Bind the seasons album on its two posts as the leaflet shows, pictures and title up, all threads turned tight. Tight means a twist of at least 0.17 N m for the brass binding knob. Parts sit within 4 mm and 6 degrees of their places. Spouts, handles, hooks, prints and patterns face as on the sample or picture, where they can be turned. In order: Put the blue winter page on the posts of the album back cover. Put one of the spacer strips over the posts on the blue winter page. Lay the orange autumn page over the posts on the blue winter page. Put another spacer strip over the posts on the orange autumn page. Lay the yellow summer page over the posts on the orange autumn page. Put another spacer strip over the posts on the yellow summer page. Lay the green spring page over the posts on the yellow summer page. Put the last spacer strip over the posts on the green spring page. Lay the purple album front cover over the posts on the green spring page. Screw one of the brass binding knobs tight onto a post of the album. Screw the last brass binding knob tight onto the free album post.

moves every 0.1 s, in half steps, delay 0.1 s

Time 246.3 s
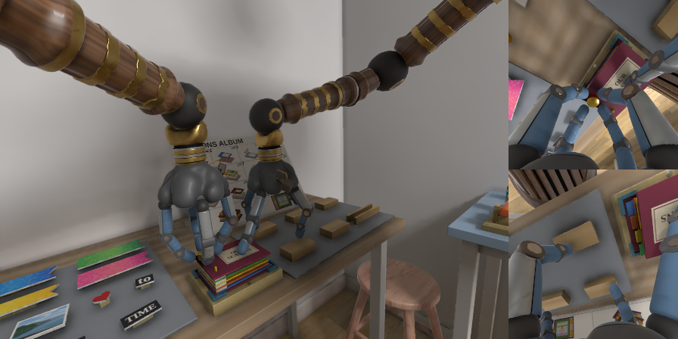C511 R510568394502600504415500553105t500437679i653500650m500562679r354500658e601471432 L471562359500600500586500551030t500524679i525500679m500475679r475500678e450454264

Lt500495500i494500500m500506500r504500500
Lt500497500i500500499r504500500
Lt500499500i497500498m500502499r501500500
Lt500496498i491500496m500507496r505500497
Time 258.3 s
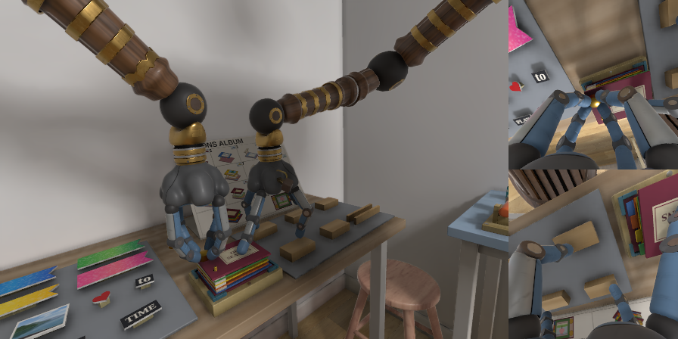C511 R510568394502600503415500553105t500437679i653500650m500562679r354500658e601471432 L470561359499600500552501586018t500519678i513493674m500481677r479504678e428416301

Ri502500496 Lt500498499i498501499m500503499r503499499
Ri502500496 L508498496t500501500i501500500m500499500r499500500
Ri502500496 Lt500501500i501500500m500499500r499500500
Ri502500496 L506496498500492498500t500502500i502500500m499498500r498500500
Ri502500496 L506492498500450498500t500502500r497500500
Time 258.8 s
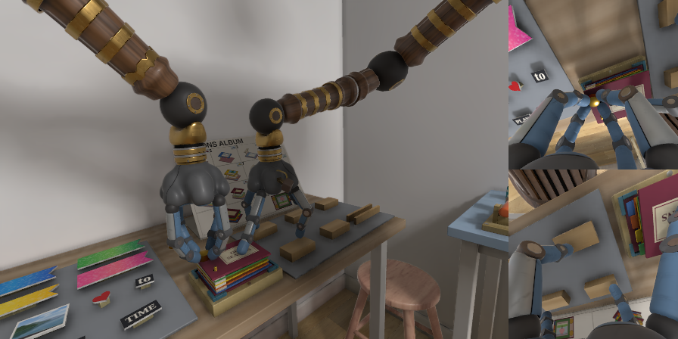C511 R510568394502600504415500553105t500437679i653500650m500562679r354500658e601471432 L470561359500600500550500587023t500521678i516493674m500479678r478504679e428415301

Ri502500496 L504490498500406500500t500502500i502501500m500498500e520560413
Ri502500496 L502496496500386502500m500499500e531584401
Ri502500496 L502504496500384502500t500502500i503502501m500499500r499499500
Ri502500496 L502508500500384502500t500502500i505504502m500498500r499498500e546594419
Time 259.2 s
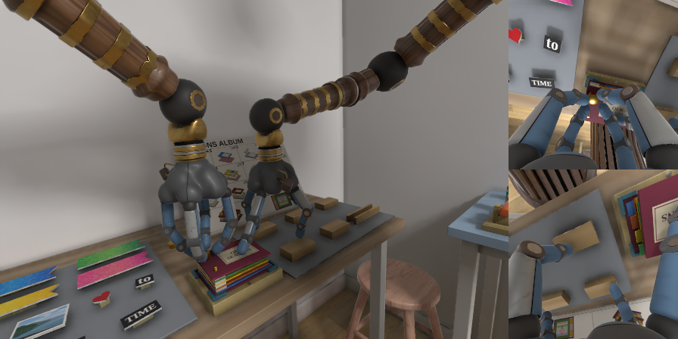C511 R510568393502600504415500553105t500437679i653500651m500562679r354500658e601471432 L471560359501600500472501596026t500523678i518494675m500478678r475504678e434431281

Ri502500496 L502510502500394502500t500498500i505506504m500500501r502496500e552596427
Ri502500496 L502506500500436502500t500496501i502505504m500502502r504497501
Ri502500496 L502502500500478500500i505503502m500503501
Ri502500496 Lt500501500m500505500r505500500
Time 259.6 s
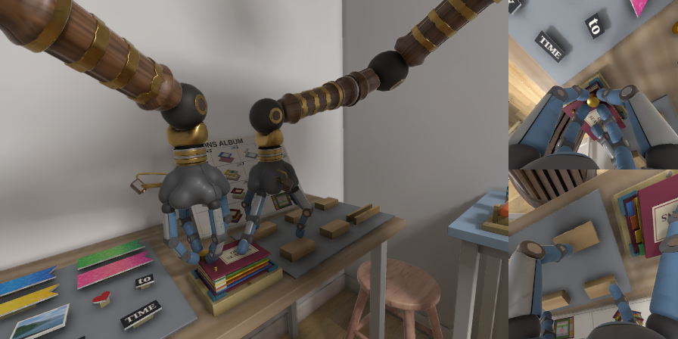C511 R510568394502600504415500553105t500437679i653500651m500562679r354500658e601471432 L471561359501600500428501569024t500522680i523500679m500478679r478500679e442444271

Ri502500496 Lt500496498i495500498m500505497r505500497
Ri502500496 Lt500494497i490500497m500507496r507500496
Ri502500496 L502502496500510502500
Ri502499496 L504500496500552500500m500507496
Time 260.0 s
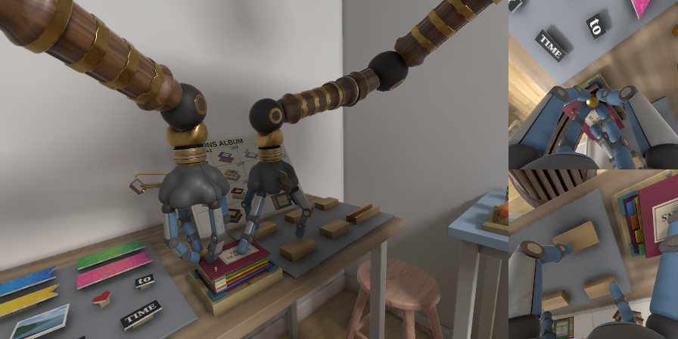C511 R510568394502600503415500553105t500437679i653500651m500562679r354500658e601471432 L470562359500600500429500571022t500522679i520500678m500480678r481500678e442444271

Ri502499496 L504500498500596500500t500493497i493500497m501508496r507500496e452426569
Ri502499496 L502500500500614500500t500494497i492500496m501507496r508499495
Ri502500496 L502500498500616498500t500494497i491502495m502508496r509498495e457412595
Ri502500496 L504500498500616498500i490503495m503509495r510497495
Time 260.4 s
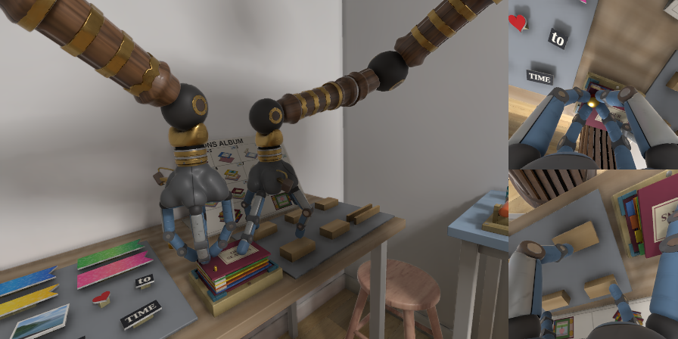C511 R510568394502600503415500553105t500437679i653500651m500562679r354500658e601471432 L470562359500600500502500600018t500519678i519497677m497481677r481502677e431426288

Ri502500496 L504498498500608500500t500493496i490505494m504511494r511496494e475428599
Ri503500496 L504498498500566500500i489505494m504512494r512496494
L502498498500522498500t500491495i487506493m505513493r513495493
Li486507492m506514492r513494492
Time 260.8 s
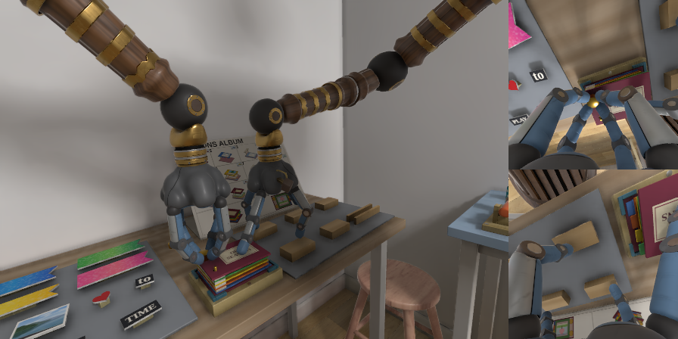C511 R510568394502600503415500553105t500437679i653500650m500562679r354500658e601471432 L471562359500600500551499586018t500519678i519496677m497482677r482503677e428416301

Ri502500496 Lt500490494i485508491m506515492r514493492
Ri502500496 Lt500492496i488504494m504511494r511496494
Ri502500496 Lt500497499i496502498m502504498r504498498
Ri502500496 L504496498t500501500i501500500m500499500r499500500
Ri502500496 L504494498t500501500i501500500m500499500r499500500
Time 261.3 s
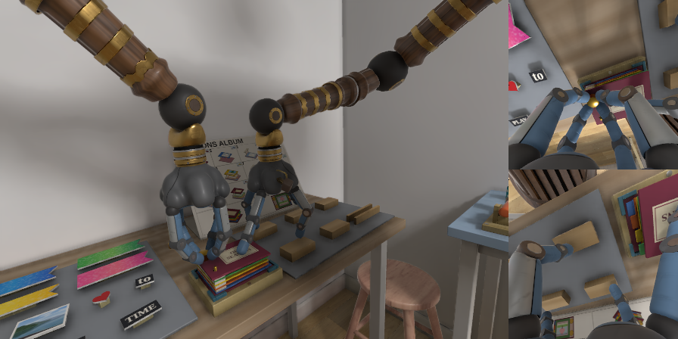C511 R510568394502600504415500553105t500437679i653500650m500562679r354500658e601471432 L471562359501600500551499586020t500520678i520496678m496481677r482504677e428416301

Ri502500496 L502494498500494502500t500502500i502500500m500498500r498500500
Ri502500496 L502494500498452502500t500502500m500498500r497500500e507530458
Ri502500496 L504494500498406500500i502501500m500498500
Ri502500496 L502500496500388500500m501498500r498499500e531582403
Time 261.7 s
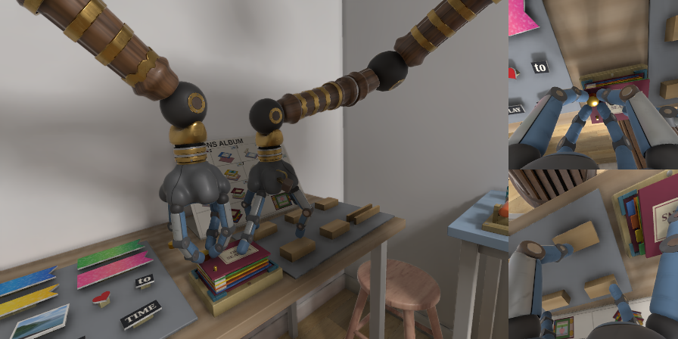C511 R510568394502600504415500553105t500437679i653500650m500562679r354500658e601471432 L471561359501600499516501599024t500523678i522496678m496479677r479504677e430422292

Ri502500496 L502508498500394502500t500498501i499504502m504500502r500496502
Ri502500496 L502506500500434502500t500496501i497504502m503502502r502497502
Ri502500496 L502502500500478502500t500501500i496503500m502503501
Ri503499496 Lt500499500i498501499m501501500r501499500
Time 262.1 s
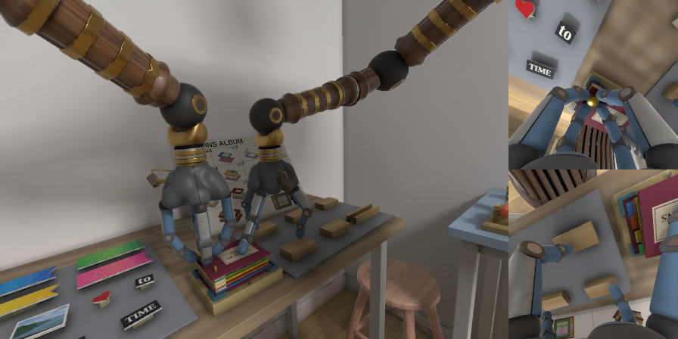C511 R510568393502600504415500553105t500437679i653500651m500562679r354500658e601471432 L471562359500600500464500593022t500521679i522500680m500479679r479501679e436434280

L502502498500502500500t500491495i486500492m500512493r512499493
Ri502499496 Lt500482490i475500484m500523485r523499485
Ri502500496 L502502498500510500500t500477486i467501478m500531479r530500479
Ri502500496 L502500498500552500500i467501478m501530479e481466537
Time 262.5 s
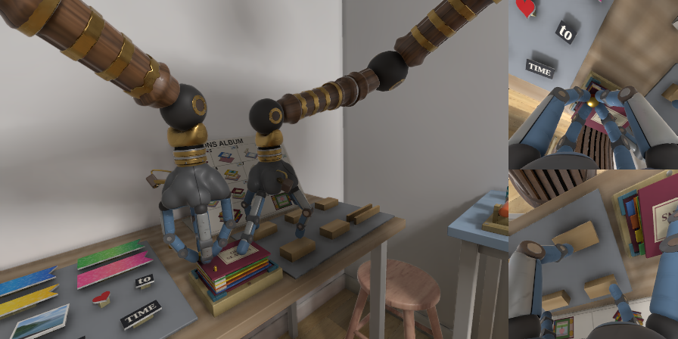C511 R510568394502600503415500553105t500437679i653500650m500562679r354500658e601471432 L471562359501600500467500594017t500519677i519498678m498482677r482501677e435433280

Ri502500496 L504500498500596500500i468502478m503530480
Ri502500496 L504500498500614500500i468505478m506529480r530496480
Ri502500496 L502498498500610498500t500482489i470511480m509525483r526492483e473422599
Ri502500496 L502498498500570498500t500481488i469517479m513526482r526489482
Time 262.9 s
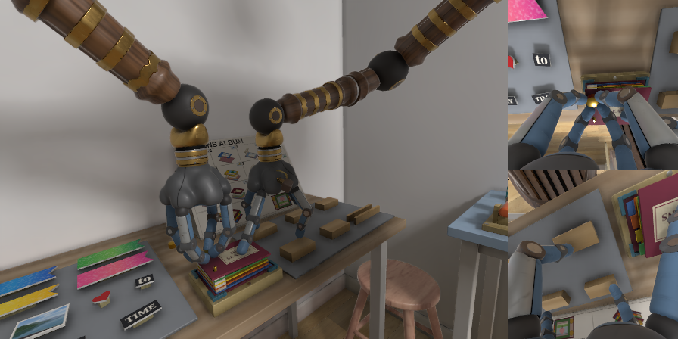C511 R510568394502600503415500553105t500437679i653500650m500562679r354500658e601471432 L471562359500600500542500591014t500518677i518487677m491484676r485506676e429419298

Ri502500496 Lt500480487i469522478m515527481r525488482
Ri502500497 Li469526478r523487484
Li467527477m514525483r520487486
Ri502499497 Lt500484491i472520482m504518488r515495491
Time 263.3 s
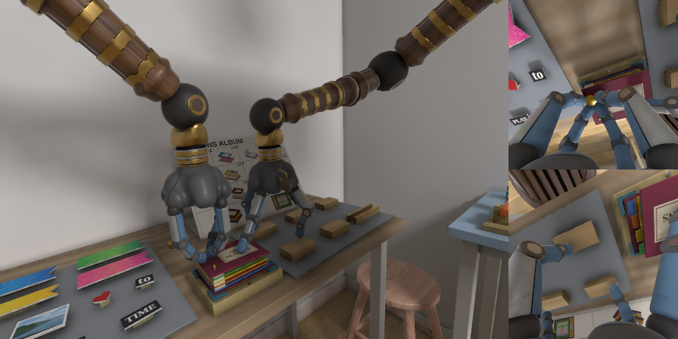C511 R510568393502600503415500553105t500437679i653501650m500562679r354500658e601471432 L471562358500600500551500586012t500518677i520487678m496486675r489504673e428417300

Lt500494497i490504495m502506496r505497497
Ri502499497 L498498502t500500499i500499499m499499500r499500500
L498496502t500501500i501500500m500498500r498500500
Ri502499497 L498494502500492500500t500502500i502500500m500498500r498500500
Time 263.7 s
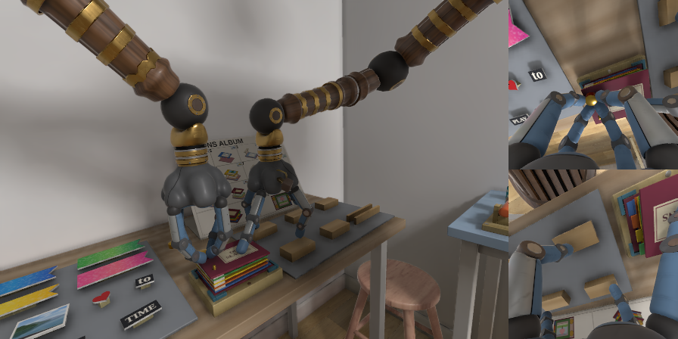C511 R510568394502600503415500553105t500437679i653500650m500562679r354500658e601471432 L471562359500600500551500586017t500520677i520485677m494484676r486504674e428416301

Ri502499497 L500494502500452500500t500502500i503500500m501498500r498500500
Ri502499496 L500496500500408500500t500502499i503500500m501498499r499500499e520560417
Ri502499496 L502502498500388500500i503500500r499500499
Ri502499496 L502506498500392502500t500500501i498514501m506495502r492496504e538588413
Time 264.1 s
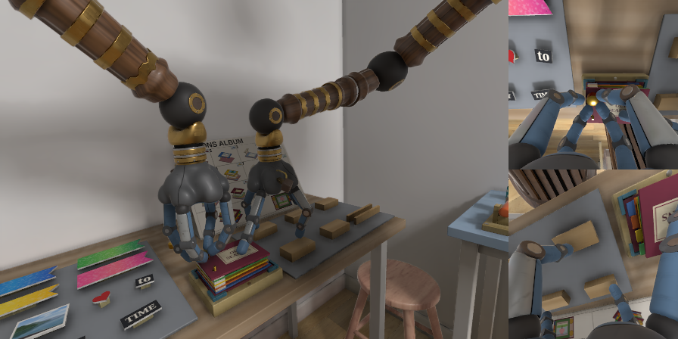C511 R510568393502600504415500553105t500437679i653500651m500562679r354500658e601471432 L471562359501600500484500599022t500522677i523486678m495481675r483504674e432427286

Ri502499496 L502504500500434502500t500499502i496514502m505494504r491496505
Ri502499496 L502502500500478502500t500503501i496511501m504494503
Ri502500496 Lt500501501i499503500m501498501r498499502
Ri502500496 Lt500494497i489500493m500509495r510500495
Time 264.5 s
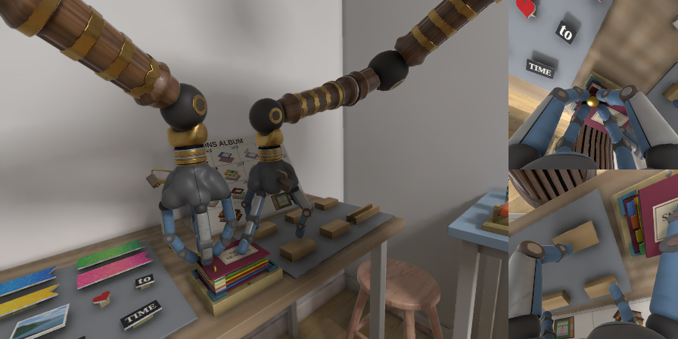C511 R510568394502600504415500553105t500437679i653499651m500562679r354500658e601471432 L471562359500600500465500594027t500523678i522498680m500476678r476500678e436434279

Ri502500496 Lt500486493i479502487m500519489r520500489
Ri502500496 Lt500483490i474502483m500525485r525500485
Ri502500496 L504500498500504500500m501520488r520500488
Ri502501496 L504498498500508500500t500486492
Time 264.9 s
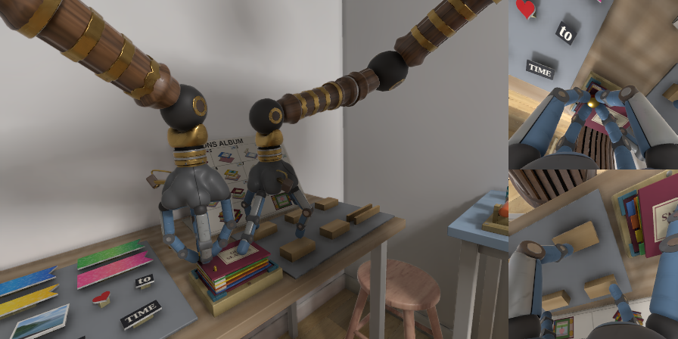C511 R510568394502600503415500553105t500437679i653499651m500562679r354500658e601471432 L470562359500600500466500594017t500519676i518498677m499482675r482501676e436434279

Ri502501496 L504498500500518500500m502519489
Ri502501496 L504498500500530500500i476503485r519498488
L504498498500542498500
Ri502500496 L504498498500548498500i476506485m504519489e483466540
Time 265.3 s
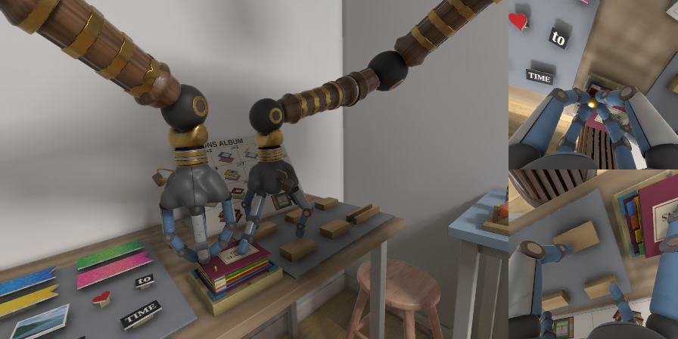C511 R510568394502600503415500552105t500437679i653500651m500562679r354500658e601471432 L470562359500600500486500599018t500519677i519495677m497482675r481503676e433429284

Ri502500496 L504498498500534500500
Ri502500496 Li475511485m507519489r519494489
Ri502500496 L502498498500502498500
Ri502501496 Li475513484m509518489r519492489
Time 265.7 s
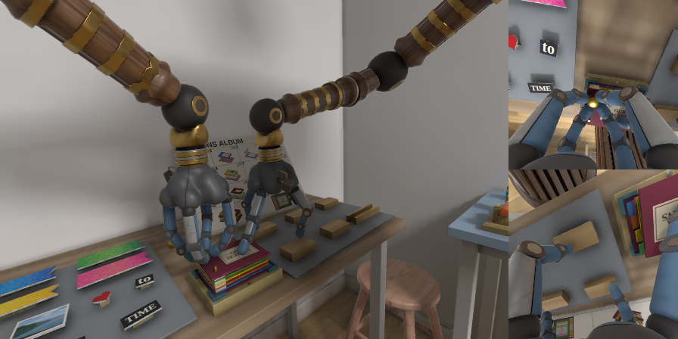C511 R510568394502600503415500553105t500437679i653500651m500562679r354500658e601471432 L471562359500600500501500600017t500519677i519494678m496483675r482504675e432427287

Ri502501496
Ri502500496
Ri502500496 L504500500500504498500t500484491i474514483m508518489r517499490
Ri503500496 L504502500500522500500t500483490i473514482m508518489
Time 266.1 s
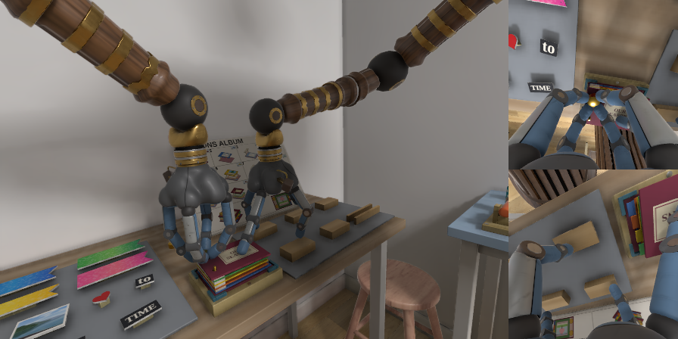C511 R510568393502600504415500553105t500437679i653500651m500562679r354500658e601471432 L470562359500600500503500600017t500520677i519494678m499483675r483498675e432427288

L504504500500536500500
Ri503500495 L504504500500526498500
Ri503500495 L504504500500512498500i474518482m503516490r518497489
Ri503500495
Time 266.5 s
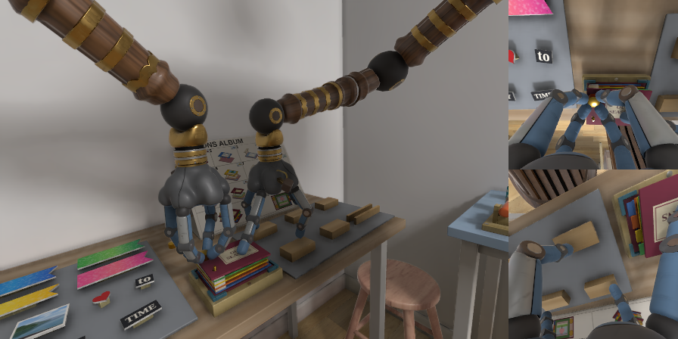C511 R510568394502600504415500553105t500437679i653500651m500562679r354500658e601471432 L470562359500600499518501598016t500520677i518492677m502484675r483500675e430423292

Ri503500496 Li474520482m502516490
Lt500487493i479512487m502512493r513497492
L504502500t500496498i493504497m501504498r505499498
Lt500501500i501500500m500499500r499500500
L504500500t500502500i502500500m500499500r499500500
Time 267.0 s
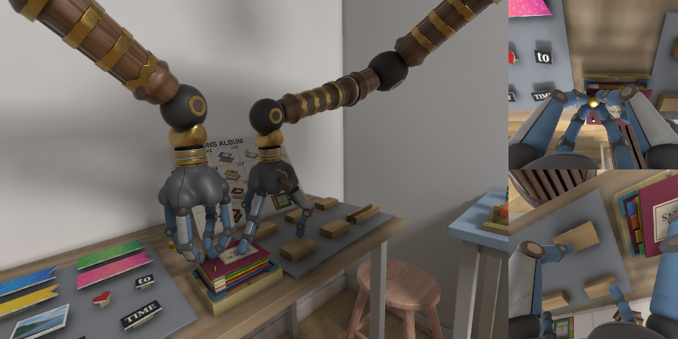C511 R510568394502600503415500553105t500437679i653500651m500562679r354500658e601471432 L470562359500600500518500598018t500520677i519491678m501482675r482500676e430423292

L504498500t500501500i500501500m500501500r501500500
L504494500i501501500m500501500r500500499
L502488500502498500500t500502500i502501500m500499499r498500500
L498478504504486504500e507506476
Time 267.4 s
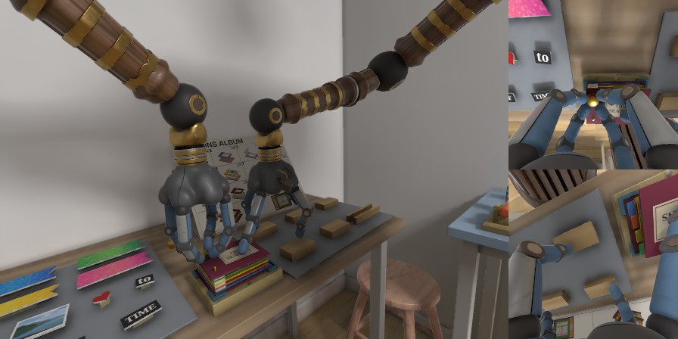C511 R510568394502600503415500553105t500437679i653500651m500562679r354500658e601471432 L470561359500600500518500598021t500522677i521492678m502481676r481500675e430422292

L494474510508472510500t500501500r499500500
L491482518514452514500t500501501i504503501m499497502r497500502
L485492526520434517500t500502501i504505501m499495503r496500502
L479500533528424517500t500503501i504506501m499494503r495500502e558614412
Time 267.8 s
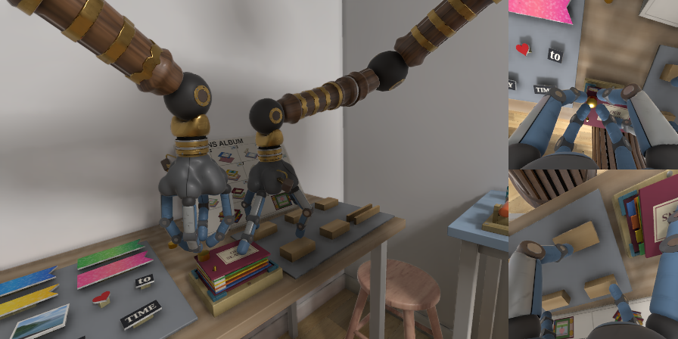C511 R510568394502600504415500553105t500437679i653500651m500562679r354500658e601471432 L467557364489599508484490598026t500524678i524495678m501479676r478500677e435432279

Ri503500495 L477504535532418517500r496500502e576632410
Ri503500495 L477502535534418511500m499497501e564604442
Ri503500495 L479502537534420505500i501501500e555586466
Ri503500495 L477502539532418497500m500499501e542570483
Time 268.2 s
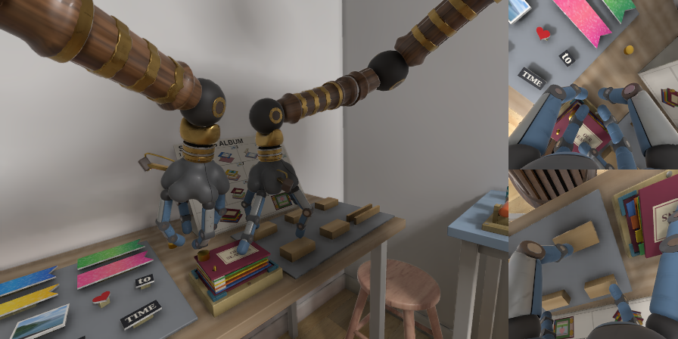C511 R510568393502600504415500553105t500437679i653500650m500562679r354500658e601471432 L461558372473594520432467565032t500526678i526499679m500474678r474500679e449455265

Ri503500496 L475500539532416489500m500499501r499500500e526550501
L471500539532416483500i500501500e516536510
Ri502500496 L473500541531418481500e514536514
Ri502500496 L473498539529418479500e514538516
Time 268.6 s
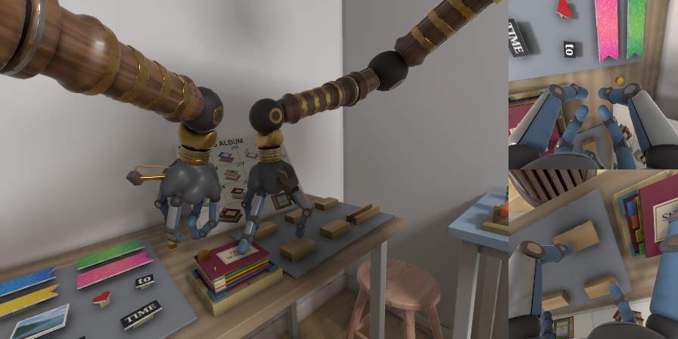C511 R510568394502600504415500553105t500437679i653500650m500562679r354500658e601471432 L454558381470592523405468502034t500526678i527500679m500473679r473500679e454465267

Ri502500496 L475498539529416479500e515538520
Ri502500496 L473500539527416477500e499522532
Ri502500496 L473504539523418475500e475498547
Ri503500496 L473508541513420470500e458482565
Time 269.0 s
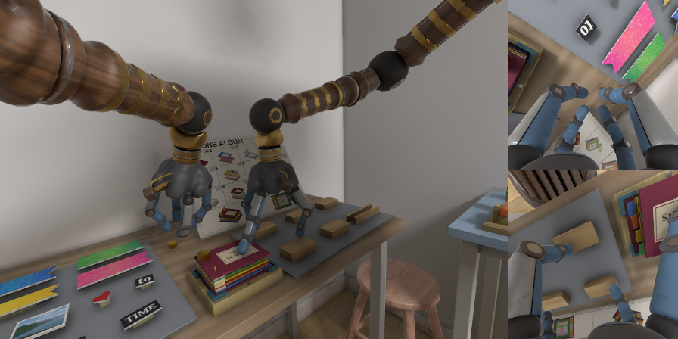C511 R510568394502600504415500553105t500437679i653500651m500562679r354500658e601471432 L448559390471593523422491439034t500526678i527500679m500473679r473500679e453469273

L473512541505420466500e472504569
L473516541499420464500e500540570
L475518539493420464500e516556574
L477518535489428468500e516550578
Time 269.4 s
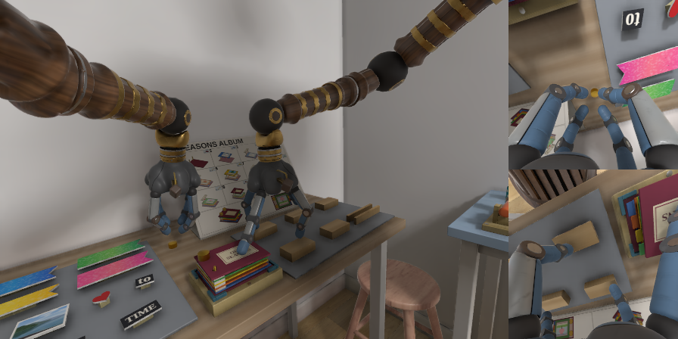C511 R510568394502600503415500553105t500437679i653500650m500562679r354500658e601471432 L441563399488599509473506404034t500526678i527500679m500473679r473500679e452475289

L481520529487438476500e510536572
L487516518492456486500
L494510510494476494500
L498504502498490498500
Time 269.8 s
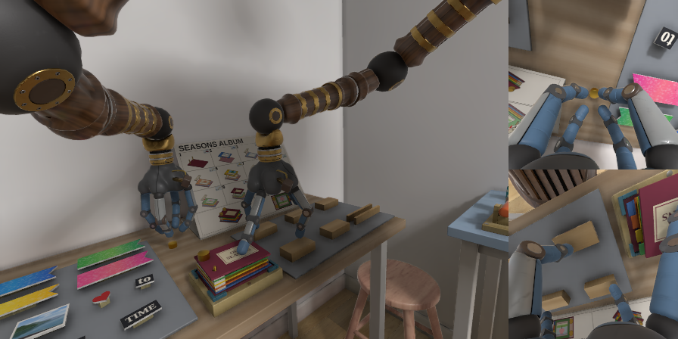C511 R510568394502600503415500553105t500437679i653500650m500562679r354500658e601471432 L438567403500600500508500400034t500526678i527500679m500473679r473500679e453481301

hold
Ri502501496
Ri502501496
Ri502500496
